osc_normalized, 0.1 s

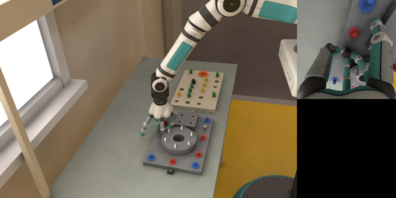R 653 103 38, 2 -2 -100, -74 67 -3, 17, tips 0 -17 146, 89 -29 145, 11 12 147, -8 13 145, -89 -29 145. Base. Camera 438 1168 942, 20 -80 -56, -98 -19 -8

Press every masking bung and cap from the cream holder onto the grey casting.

[0.000, 0.000, 0.000, 0.000, 0.000, 0.000, 0.96, 0.000, -0.038, 0.013, 0.000, 0.000, 0.000, 0.019, 0.031, 0.013, -0.013, 0.031, 0.013, 0.000, 0.000, 0.000, 0.000, 0.000, 0.000]
